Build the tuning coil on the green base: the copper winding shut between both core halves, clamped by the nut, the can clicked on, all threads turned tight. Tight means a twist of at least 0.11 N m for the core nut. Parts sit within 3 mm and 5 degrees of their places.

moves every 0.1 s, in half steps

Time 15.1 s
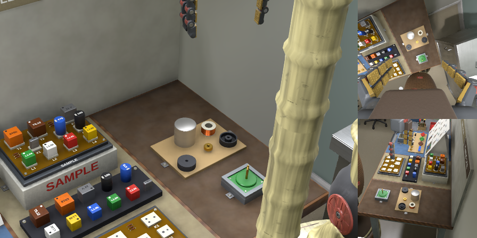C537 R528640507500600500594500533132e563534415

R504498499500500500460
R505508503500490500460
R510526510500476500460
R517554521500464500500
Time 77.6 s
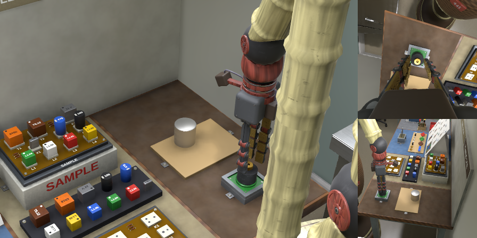C537 R544704486500600500443500418043e560547432

R480442524500480500500
R460438547498474500500
R441456569498472500500
R428482580500470500500
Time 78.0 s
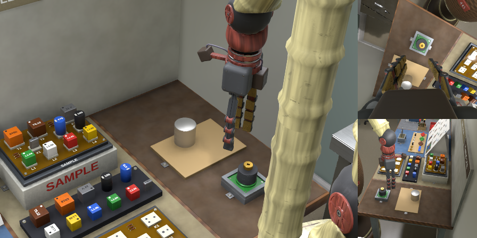C537 R535693496500600500459500409065e559545430

R425502584500472500500
R427510582500472502500
R432518577500472502500
R439524570502470502500
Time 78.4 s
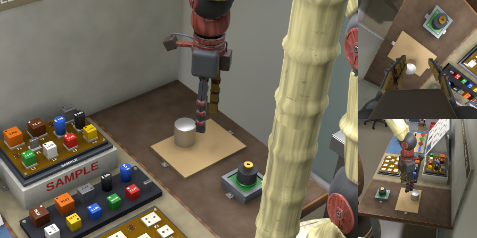C537 R520697513500600499478499402065e550552444

R448526557502470502500
R462526542502472502500
R479522527502472502500
R492516512502474502500
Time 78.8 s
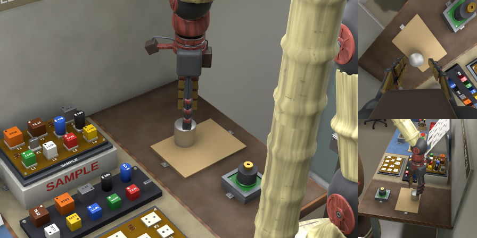C537 R512702521501600500499500400065e544560452

R500508502500482502500
hold
hold
hold
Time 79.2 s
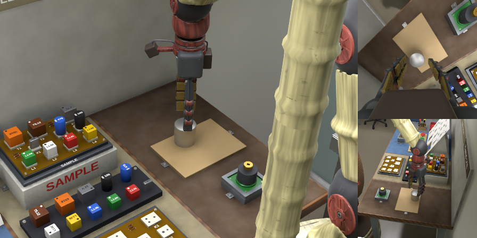C537 R512703521500600500504500400065e543561453

R500512500
R498526502
R500530500
R500522500500500500482
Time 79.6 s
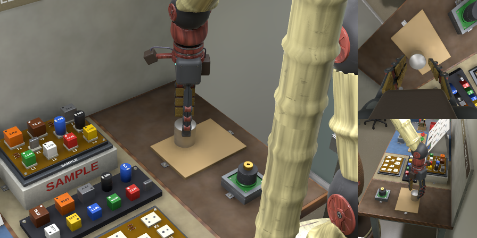C537 R512708522500600499504499400065e542563455

R502512498
R504504497
R504500497
hold
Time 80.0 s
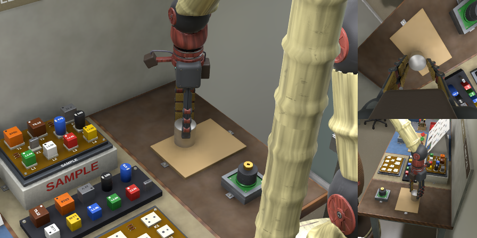C537 R512710522500600500504500400050e542564456

hold
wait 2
R502496500500500502497
R502496500500500502497
R502496500500500500497
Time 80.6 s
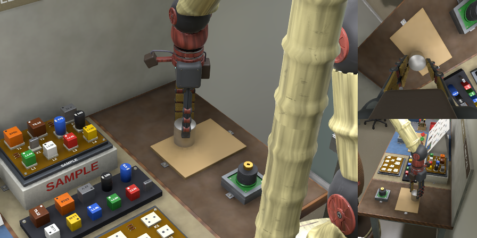C537 R512710522499600500504500400050e542564456

R504498497500500500497
R502498498500500500497
hold
R504498497500500500497
R504498497500500500497
R504498497500500500497
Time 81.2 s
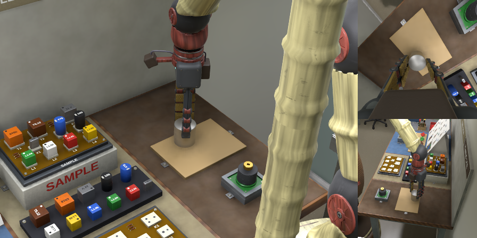C537 R512710522500600500504500400049e542564456

hold
hold
R509484492
R515470483
R532448467
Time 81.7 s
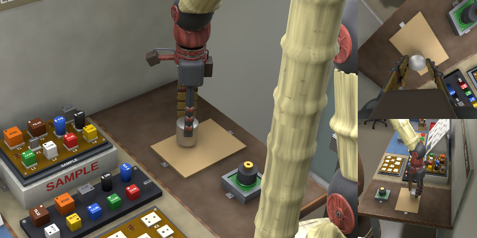C537 R514706520500600500504500400049e543562454

R549438449
R561434437
R563438430
R563444430
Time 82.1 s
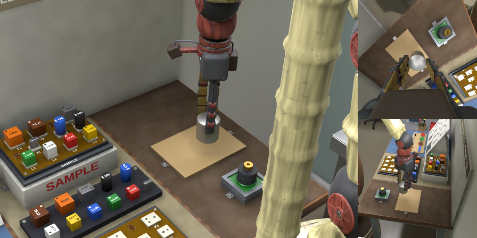C537 R524695509499600501504501400049e552551441

R565450428
R569458427
R570468425
R565492430
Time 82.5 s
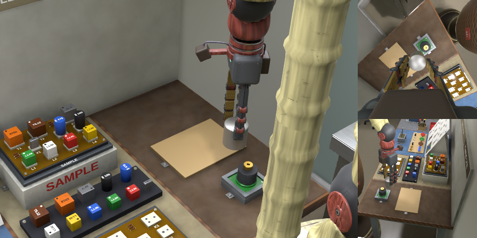C537 R539687492499600501504501400049e561542425

R553516440
R533538463
R517544484
R507538494
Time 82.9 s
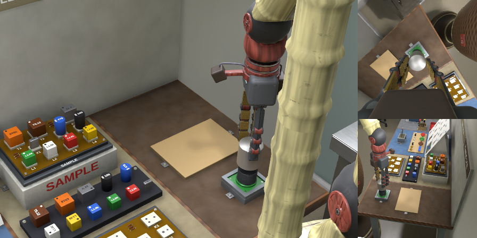C537 R545695486500600500504500400049e563543424

R502522500
R502508498
hold
hold
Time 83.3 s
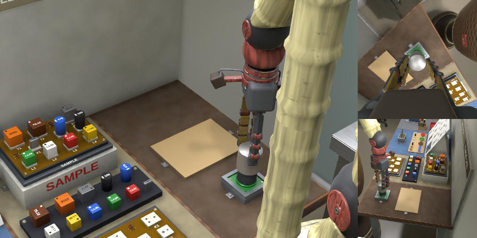C537 R545697485500600500504500400049e562544426

R502496498
hold
hold
R502496500
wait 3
R502498500
R500498500
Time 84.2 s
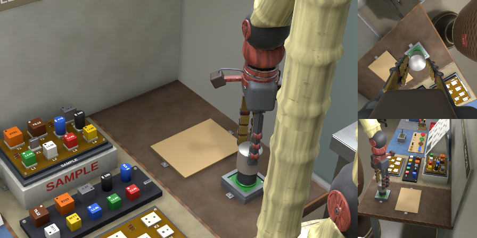C537 R545697486500600500504500400049e562544426

R500502500
R500506500
R502508500
R502508500
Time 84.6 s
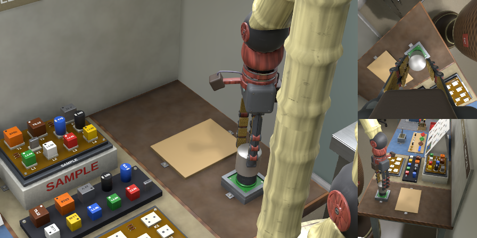C537 R544699486500600500504500400049e561545427

R502508500
R502508498
R502508498
R502510498
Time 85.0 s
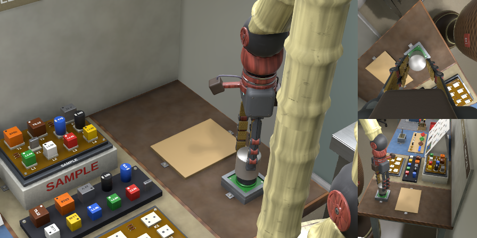C537 R544701486500600500504500400049e561546429

R502510500
R502510500
R502508500
R502508498
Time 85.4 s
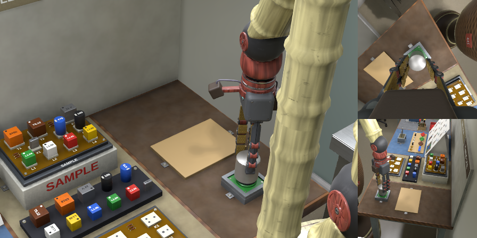C537 R544704486500600500504500400049e560547431

R502508498
R502510498
R502510500
R502510500
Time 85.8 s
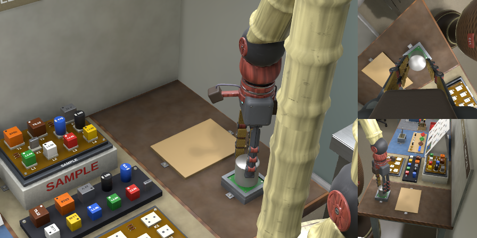C537 R544706486500600500504500400050e560548433

R502508500500500502506
R502496498500500500500
hold
hold
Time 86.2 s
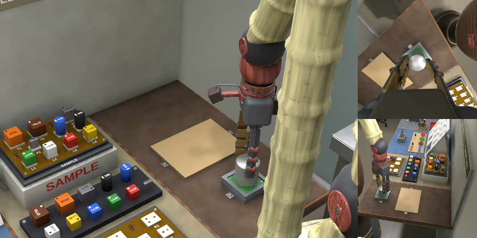C537 R544706486500600499504499400049e560548433

hold
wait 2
R502498500500500502511
hold
hold
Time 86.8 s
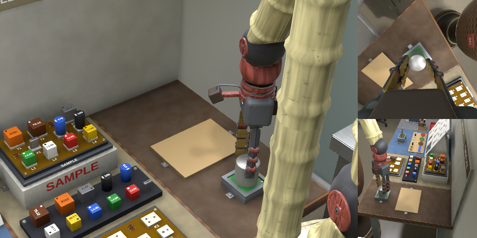C537 R544706486500600499504499400050e560548433

R502496498
hold
hold
R502494498
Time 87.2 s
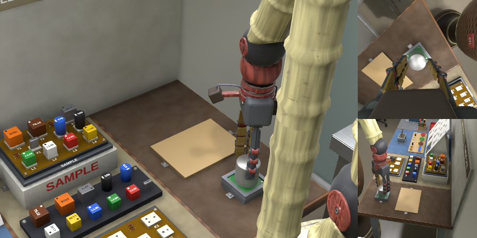C537 R544706486500600500504500400061e560548433

R502484500
R502472500
R504470499
R504478499
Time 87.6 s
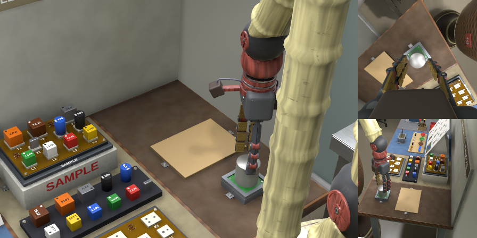C537 R544702486500600500504500400061e561546430

R502488500
hold
hold
R502498500500500500460
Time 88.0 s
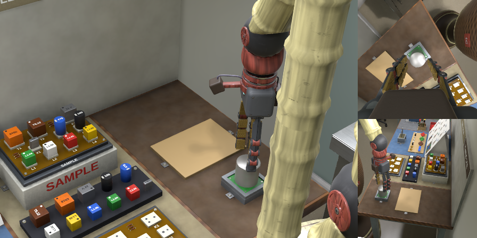C537 R544701486500600500504500400061e561546429

R504498497502500500460
R504498497502500500460
R502498498500500500500
R502496500500500500460
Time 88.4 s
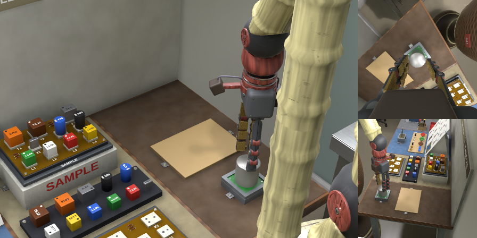C537 R544701486500600500504500400049e561546429

hold
hold
hold
hold
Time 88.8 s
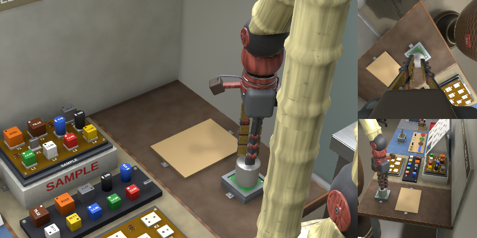C537 R544701486500600500504500400016e561546429

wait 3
R502498498
R502504498
R502508500
R502510500
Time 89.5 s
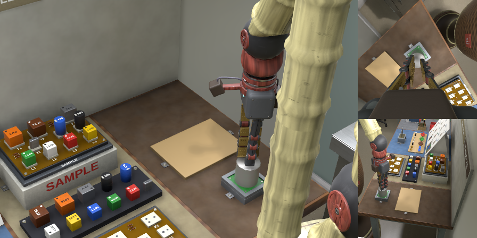C537 R544702486500600500504500400016e561546430

R502508500
R502510498
R502514498
R502518498
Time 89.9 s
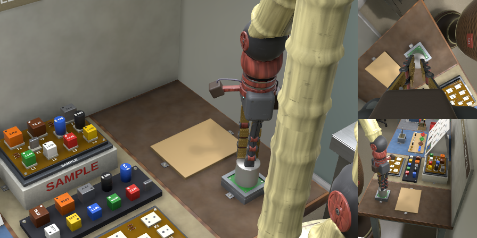C537 R544703486500600501504501400016e560547431

R502522498
R502526498
R502530498
R502536498
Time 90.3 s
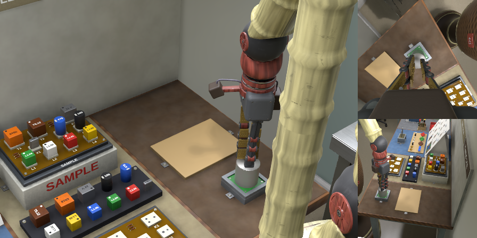C537 R544703486500600500504500400016e560547432

R502498500
hold
hold
hold
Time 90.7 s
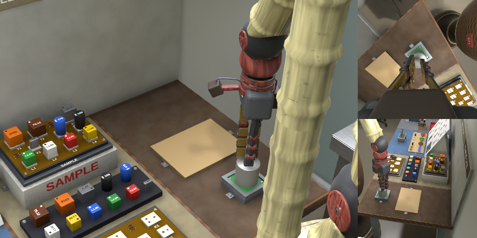C537 R544703487500600500504500400016e560547431

hold
hold
R503480493
R503464493498500500540
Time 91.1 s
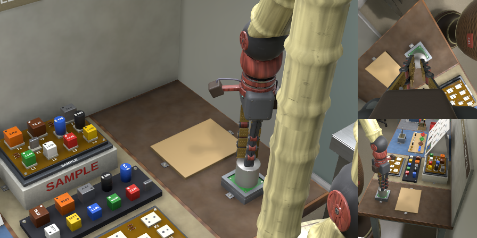C537 R544702486500600500504500400016e561546430

R504460497500500500540
R504470497500500500540
R502460500500500500540
R502440500500500500540
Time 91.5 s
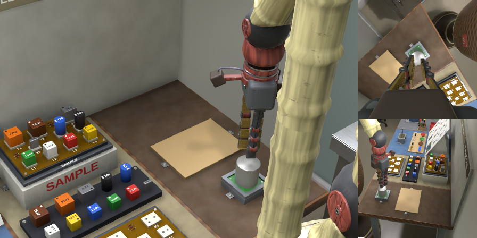C537 R544696486500600500504500400018e562543424

R502430500500500500540
R502434498500500500540
R502446500498500500540
R502458502498500500540
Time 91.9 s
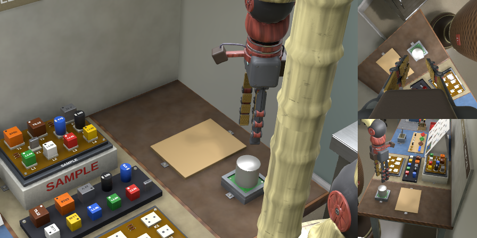C537 R544682486500600500504500400054e565539415

R502472502500500500540
R502482500500500500540
R502490498500500500540
R502494498500500500540
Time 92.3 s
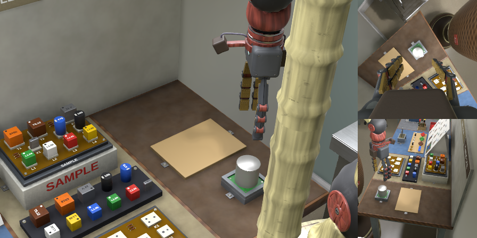C537 R544678486500600500504500400090e566538413

R502498498500500500540
R502498498500500500533
hold
hold
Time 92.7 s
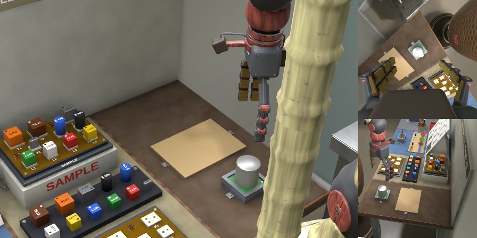C537 R544678486500600500504500400125e566538413

R504498499
hold
hold
hold
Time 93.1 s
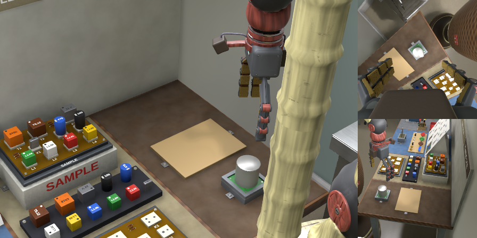C537 R544678486500600500504500400132e566538413

hold
hold
hold
hold
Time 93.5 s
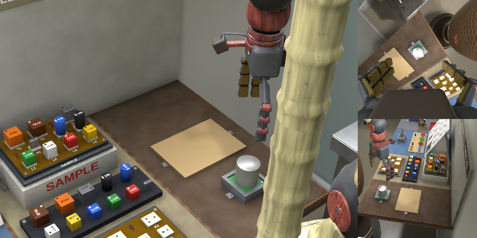C537 R544678486500600500504500400132e566538413

hold
hold
hold
hold
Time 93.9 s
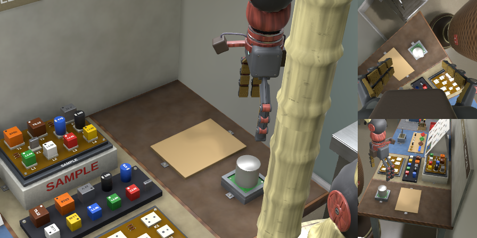C537 R544678486500600500504500400132e566538413

done
